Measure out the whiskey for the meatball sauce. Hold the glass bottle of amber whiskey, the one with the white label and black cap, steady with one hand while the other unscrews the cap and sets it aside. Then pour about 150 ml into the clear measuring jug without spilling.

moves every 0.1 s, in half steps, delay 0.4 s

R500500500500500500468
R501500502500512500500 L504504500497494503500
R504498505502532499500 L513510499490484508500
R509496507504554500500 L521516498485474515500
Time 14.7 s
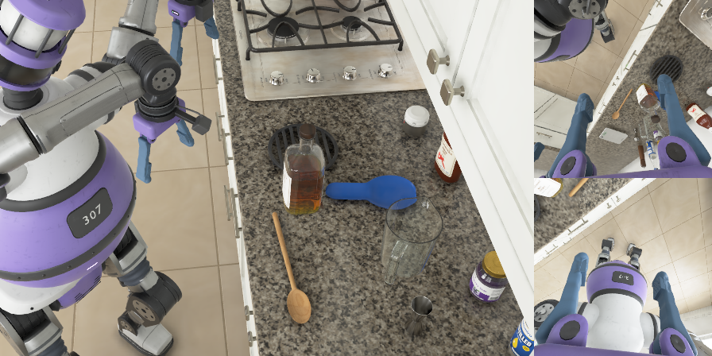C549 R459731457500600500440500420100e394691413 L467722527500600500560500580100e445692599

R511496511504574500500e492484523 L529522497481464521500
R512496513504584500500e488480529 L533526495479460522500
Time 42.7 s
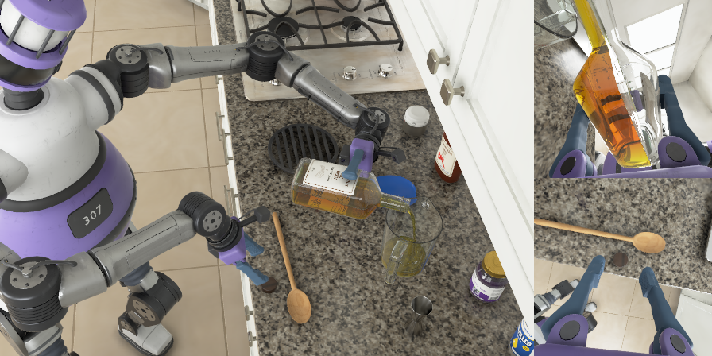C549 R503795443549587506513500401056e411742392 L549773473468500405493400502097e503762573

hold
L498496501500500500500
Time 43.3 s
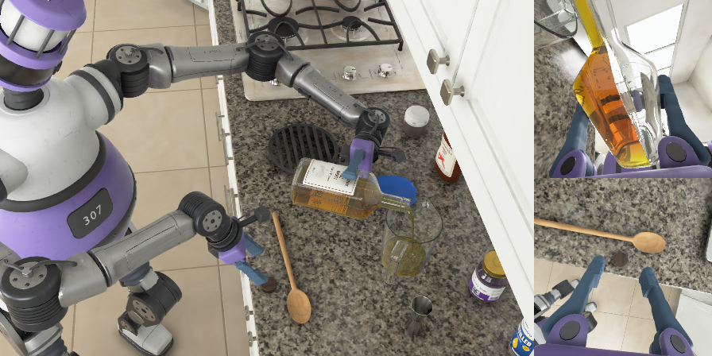C549 R503795443549587506513500401056e411742392 L549773473468500405493400502097e503762573

L500508500489500468500
L499504498489500468500
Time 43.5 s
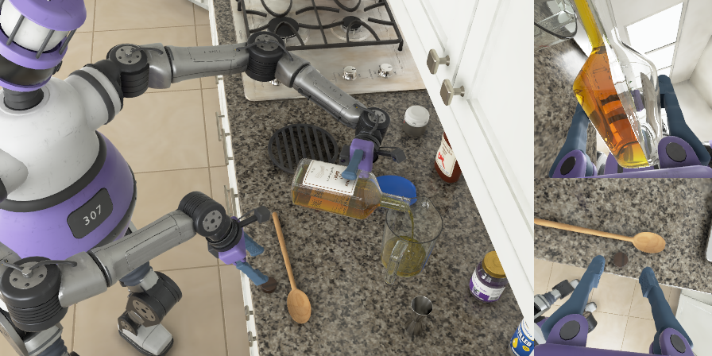C549 R503795443549587506513500401056e411742392 L549773473467500405488401504097e503763573

L499496498487500469500
L500494500488500470500
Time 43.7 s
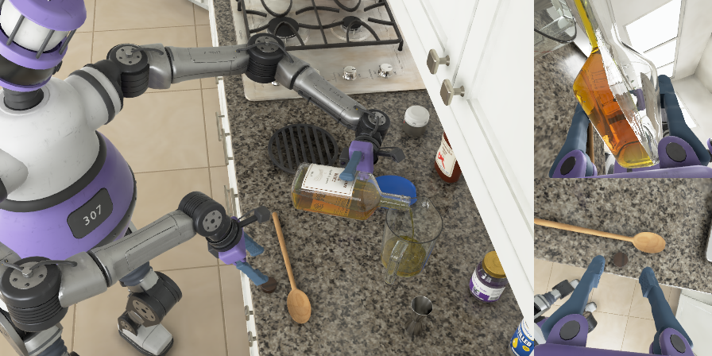C549 R503795443549587506513500401056e411742392 L549775473468500405481402506097e503763573

L500490500490500470500
L500486500489500468500
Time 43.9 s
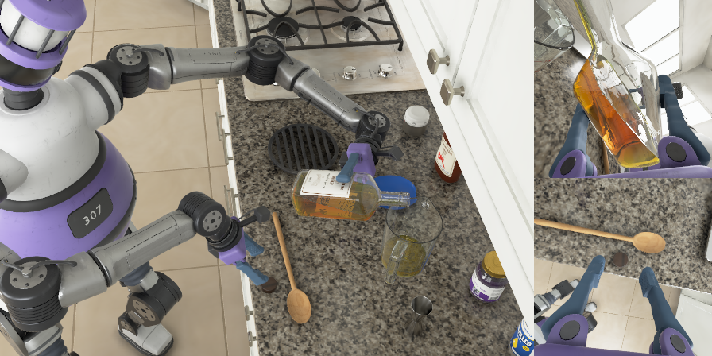C549 R503795443549587506513500401056e411742392 L549777473468500405465407512097e503765572

L495486504489498468500
L490490513492496469500
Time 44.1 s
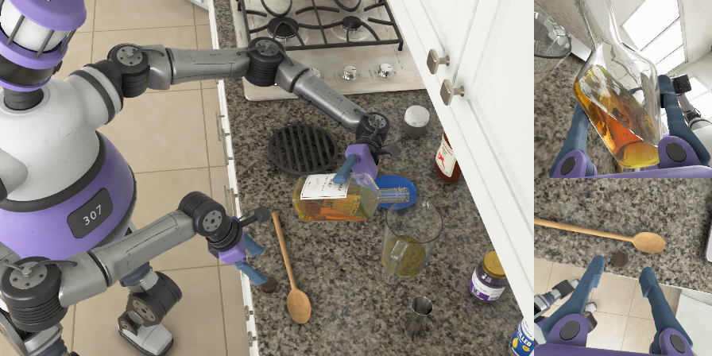C549 R503795443549587506513500401056e411742392 L549777473468500405455412515097e503765572

L484492524493492468500
L476494531493488468500
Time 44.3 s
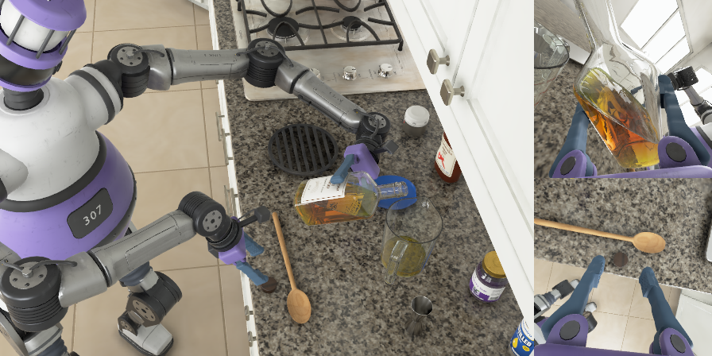C549 R503795443549587506513500401056e411742392 L550776473468500405442421520097e503766572

L470496538496484469500e466484575
L466498544497482471500e457478580
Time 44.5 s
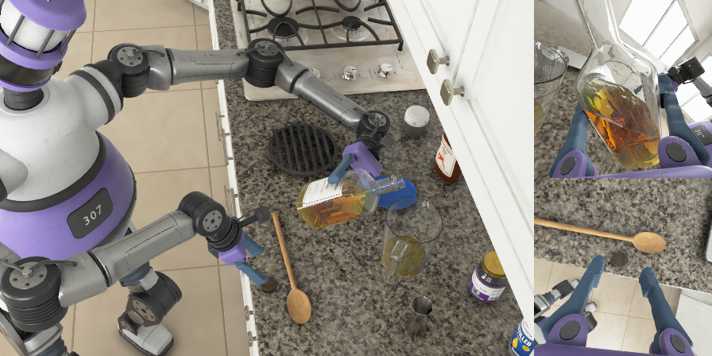C549 R503795443549587506513500401056e411742392 L549775473469501405432430522097e502766575

L463498548498482473500e452480578
L463500548499482472500e450476573
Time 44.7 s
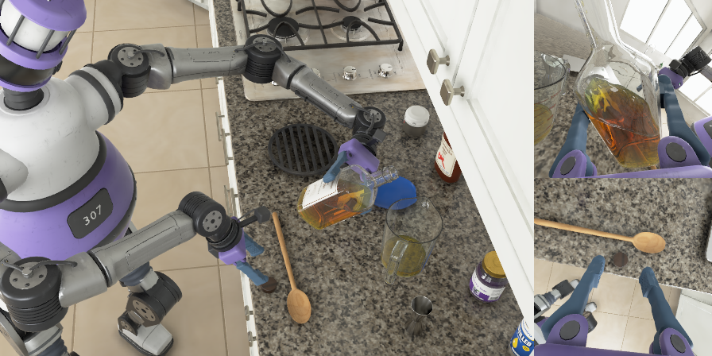C549 R503795443549587506513500401056e411742392 L547775476473502404422441521097e499766582

L465500547499482470500e449470566
L465498547497482471500
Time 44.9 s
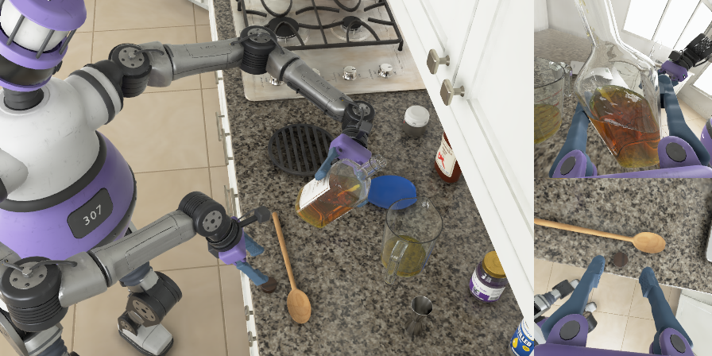C549 R503795443549587506513500401056e411742392 L545775479478503402416449517097e497764586

L465500547497482471500
R498498501 L464500545497482471500
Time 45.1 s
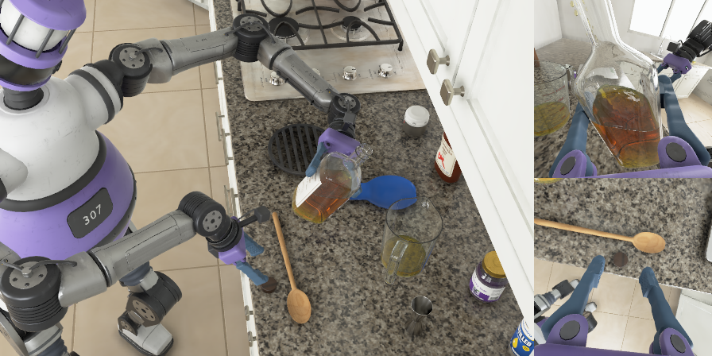C549 R503795443549587506513500401056e411742392 L541775484486504401409459511097e492762595

L467506542498484473500
L471514536498488475500
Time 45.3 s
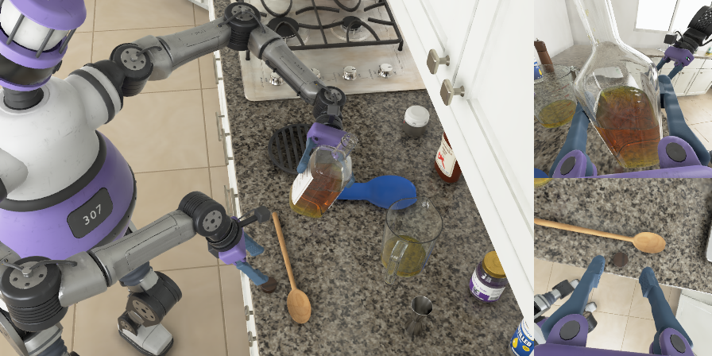C549 R503795443549587506513500401056e411742392 L537776489495504400405470504097e486759602

L483524522498494486500
L492528507498498494500
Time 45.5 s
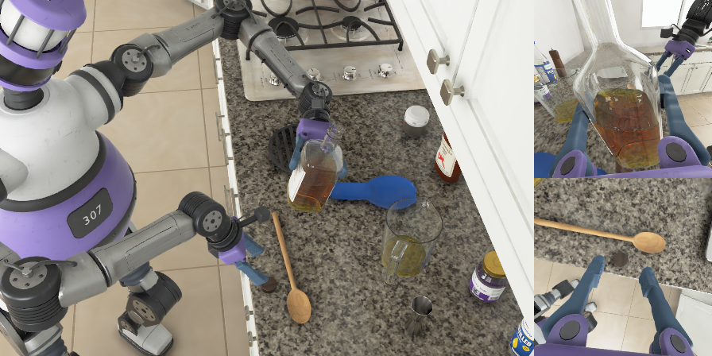C549 R503795443549587506513500401056e411742392 L533776496505503400401484495097e478753610

L498528501
L497524499
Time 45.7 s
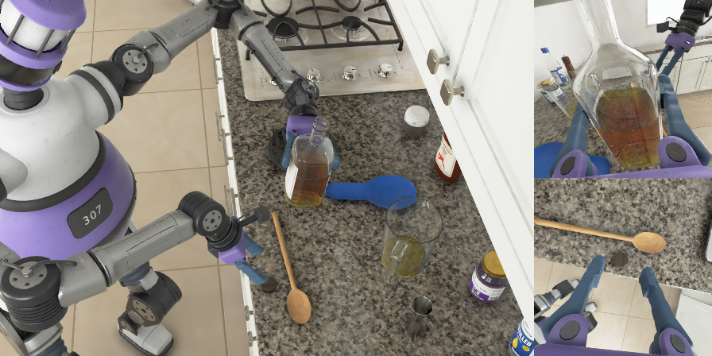C549 R503795443549587506513500401056e411742392 L530777499510502400401492490097e475751612

L497518499
L497512499
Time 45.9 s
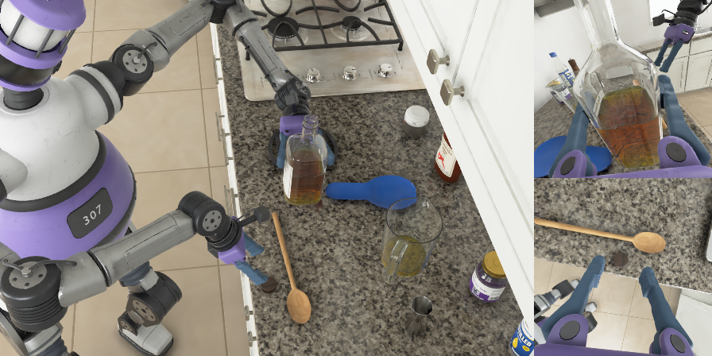C549 R503795443549587506513500401056e411742392 L528780502513501401401498487097e473749614

hold
L498498501
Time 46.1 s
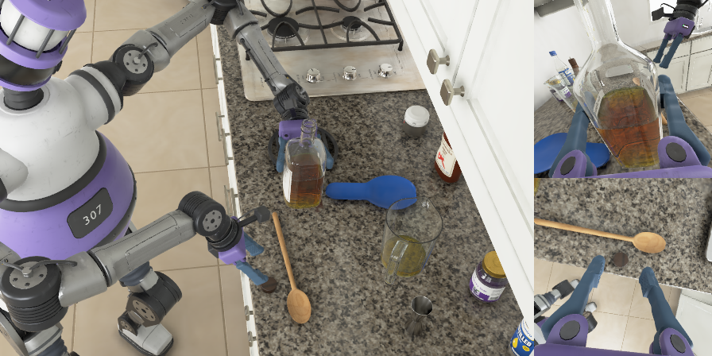C549 R503795443549587506513500401056e411742392 L528785502513500401401499487097e475751613

hold
hold
